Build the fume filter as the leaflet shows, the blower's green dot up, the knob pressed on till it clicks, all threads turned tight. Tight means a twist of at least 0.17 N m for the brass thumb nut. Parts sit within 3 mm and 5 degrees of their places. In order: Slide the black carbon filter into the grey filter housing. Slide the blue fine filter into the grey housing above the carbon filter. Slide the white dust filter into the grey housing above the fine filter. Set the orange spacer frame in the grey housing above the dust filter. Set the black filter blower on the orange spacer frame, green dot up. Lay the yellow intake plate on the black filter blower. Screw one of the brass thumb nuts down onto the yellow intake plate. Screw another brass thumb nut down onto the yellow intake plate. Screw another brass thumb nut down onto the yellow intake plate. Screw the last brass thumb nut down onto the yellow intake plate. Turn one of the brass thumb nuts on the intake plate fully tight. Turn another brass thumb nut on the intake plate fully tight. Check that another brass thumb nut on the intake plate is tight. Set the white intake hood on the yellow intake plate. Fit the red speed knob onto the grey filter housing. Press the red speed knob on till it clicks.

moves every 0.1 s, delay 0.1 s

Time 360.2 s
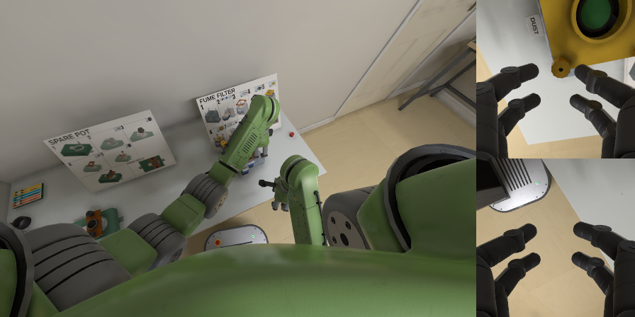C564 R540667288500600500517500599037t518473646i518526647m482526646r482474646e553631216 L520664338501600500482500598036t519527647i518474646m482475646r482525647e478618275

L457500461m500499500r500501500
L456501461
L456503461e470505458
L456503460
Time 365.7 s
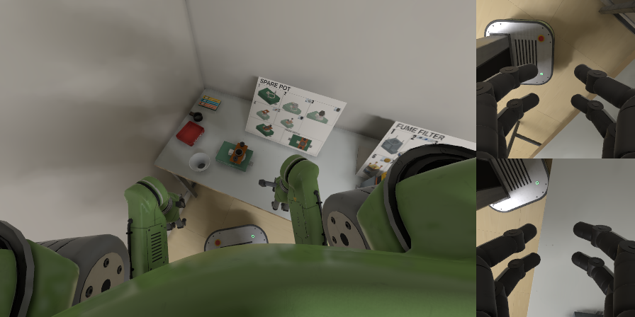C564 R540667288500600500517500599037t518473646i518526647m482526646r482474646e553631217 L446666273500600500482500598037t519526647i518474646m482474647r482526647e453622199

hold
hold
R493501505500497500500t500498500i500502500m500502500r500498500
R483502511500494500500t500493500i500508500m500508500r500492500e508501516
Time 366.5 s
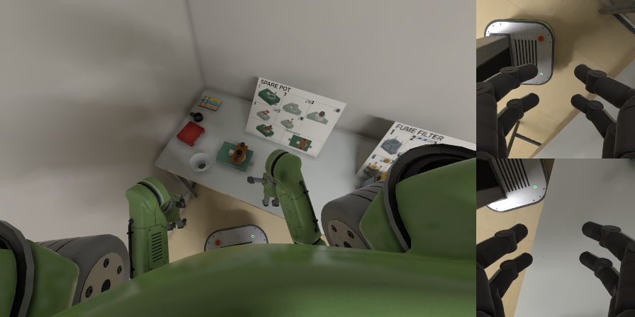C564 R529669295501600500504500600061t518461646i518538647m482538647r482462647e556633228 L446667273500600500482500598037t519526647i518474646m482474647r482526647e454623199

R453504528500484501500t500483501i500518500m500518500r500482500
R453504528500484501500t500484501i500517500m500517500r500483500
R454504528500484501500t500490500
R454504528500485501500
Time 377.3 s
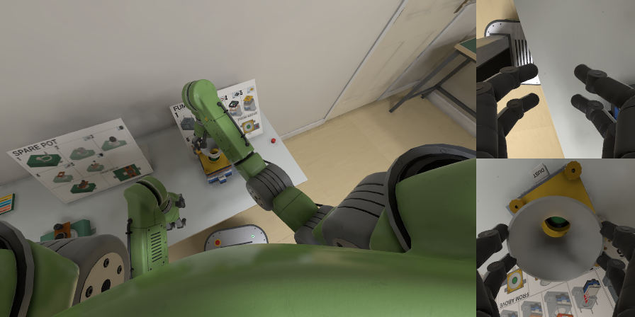C564 R475650336501600499400501504091t518445647i518552648m482552648r482447648e522612280 L446666273500600500482500598037t519526647i518474646m482474647r482526647e454622198

R497503498500490500500
R499506498
R500509499500498500500
R501507499
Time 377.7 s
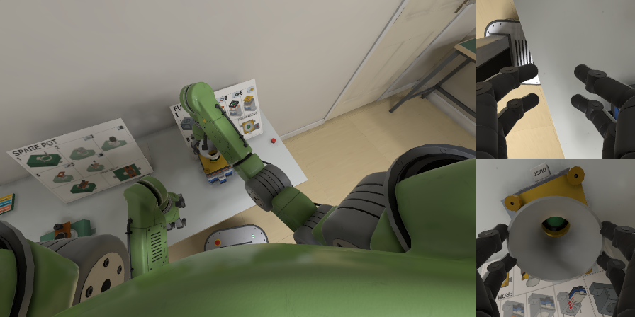C564 R474652335501600499400501492091t518445647i518552648m482552648r482447648e521613280 L446666273500600500482500598037t519526647i518474646m482474647r482526647e454622198

hold
hold
hold
R502503499
R502507499499500500500
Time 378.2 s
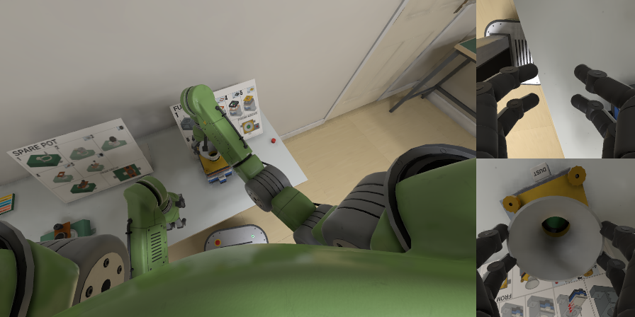C564 R474653335501600499400501492091t518445647i518552648m482552648r482447648e521614280 L446666273500600500482500598037t519526647i518474646m482474647r482526647e454622198

R502508499
R501507500e502501498
Re502499498
Rt500514499i500483499m500485498r500517498
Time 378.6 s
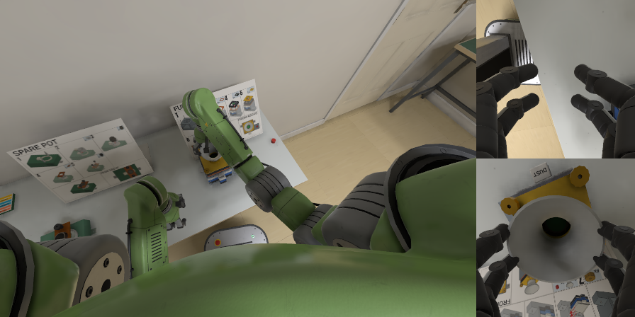C564 R475657335501600498400501492089t518446648i518551648m482550648r482450648e522616280 L446666273500600500482500598037t519526647i518474646m482474647r482526647e454622198

hold
hold
R500503499t500510501i500487500m500489500r500513500
R500506499t500507500i500491500m500493500r500509500
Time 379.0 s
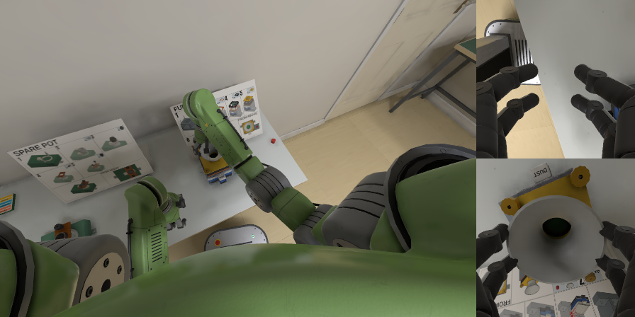C564 R475658335501600498400501492089t519446647i518551647m482550647r482450647e522616280 L446667273500600500482500598037t519526647i518474646m482474647r482526647e454622198

R500505499t500506500i500494500m500495500r500506500
Rt499505500i500496500m500497500r500504500
Rt499504500i501496500m500498500r501503500
Rt500503500i501497500m500499500r501502500
Rt500502500i500498500r500502500
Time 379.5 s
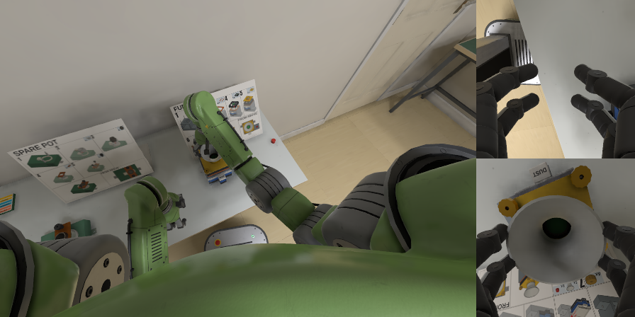C564 R474659335501600498400501492092t519445646i518553647m482552646r482448646e522617280 L446667273500600500482500598037t519526647i518474646m482474647r482526647e454622198

R501501499t500501500i500499500m500499500r500501500
R501502500t500500501i500501500m500500501r500500501
Rt500499500i500501500m500501500r500499500
Rt500498500i500502500m500502500r500498500
Rt500498500i500503500m500503500r500498500
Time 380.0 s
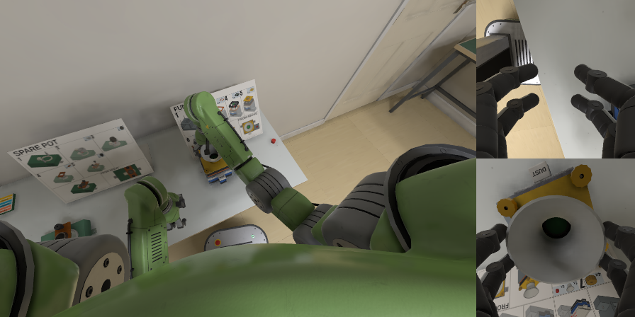C564 R475660335501600498400501492094t519443646i518554647m482553647r482447647e522617280 L446667273500600500482500598037t519526647i518474646m482474647r482526647e454622198

Rt500495500i500506500m500506500r500494500
Rt500492500i500510500m500510500r500490500
Rt500494500i500507500
Rt500498500
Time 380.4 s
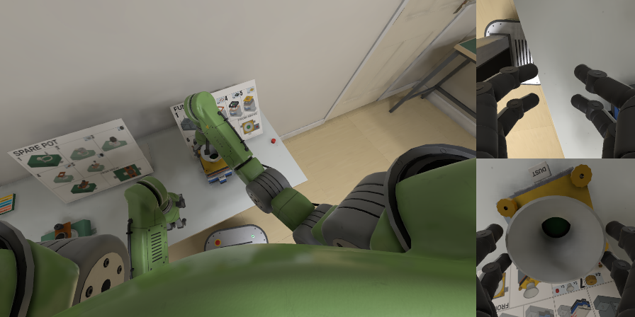C564 R475660335501600498400501492109t519437646i518562647m482561647r482439647e522617280 L446667273500600500482500598037t519526647i518474646m482474647r482526647e454622198

hold
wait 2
R500491499
R500483499
R500481499
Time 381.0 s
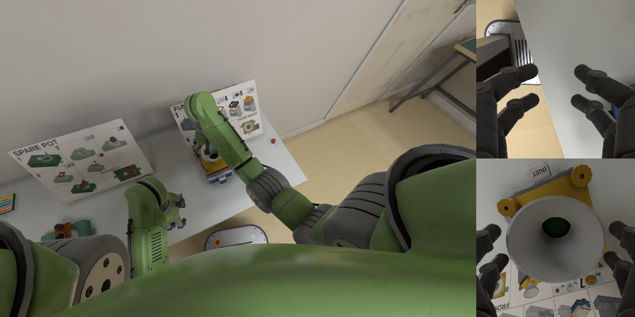C564 R475659335501600498400501492111t519436646i518563647m482564647r482436647e522617280 L446667273500600500482500598037t519526647i518474646m482474647r482526647e454622198

R501484498
R501490499
R501496499
hold
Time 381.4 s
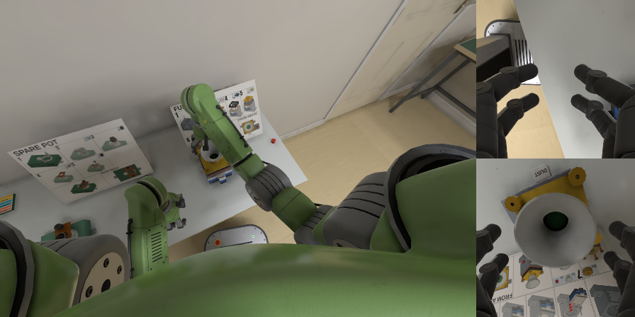C564 R474653335501600498400501492111t519436646i518563647m482564647r482436647e521613280 L446667273500600500482500598037t519526647i518474646m482474647r482526647e454622198

hold
R507497503501497500500t500509501i500495500m500495500r500505500
R514495507501493500500t500514501i500490500m500489500r500511500
R522492512501488501500t500513500i500489500m500488500r500512500
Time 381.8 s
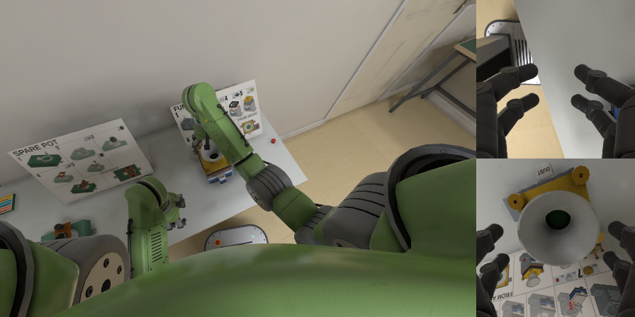C564 R476652336501600499401501489104t519441647i518561647m482561647r482439647e522613280 L446667273500600500482500598037t519526647i518474646m482474647r482526647e454622198

R528491516500485501500t500506500i500489500m500488500r500512500
R533492518500483501500t500502500i500489500m500488500r500512500
R535496518501482500500t500502500i500489500m500488500r500512500
R537502518501481500500t500505500i500488500m500488500r500512500
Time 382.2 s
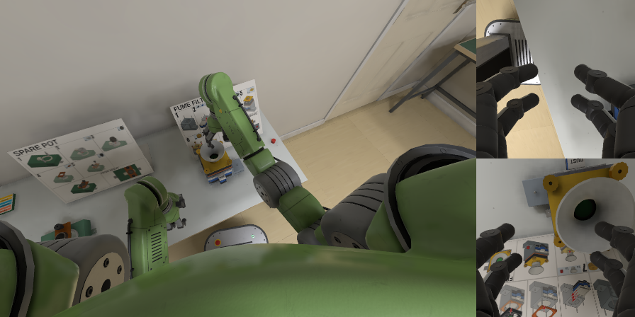C564 R488649343500600499406499467080t519450647i518547647m482546647r482454647e526610282 L446667273500600500482500598037t519526647i518474646m482474647r482526647e454622198

R538507518500482500500t500508500i500488500m500488500r500512500
R540514518500483500500t500509500i500488500m500488500r500512500
R542520519501483500500t500508500i500489500m500490500r500510500
R543525519501485500500t500510500i500495500m500495500r500505500
